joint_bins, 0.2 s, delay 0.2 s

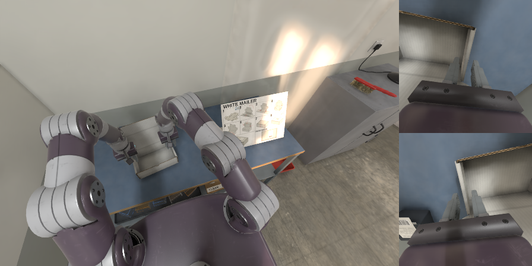R joints -21 55 10 78 0 37 12, 508 -12 98, 0 0 -100, -15 99 0, 30. L joints 2 36 32 84 -1 27 8, 475 202 99, 1 0 -100, -15 99 0, 30. Torso joints 807. Base. Head -18 53. Camera 14 -22 835, 57 -19 -80, -31 -95 0

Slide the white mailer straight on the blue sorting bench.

128 134 129 124 128 124 128 81 128 135 130 124 128 123 128 81 128 128 128 128 128 128
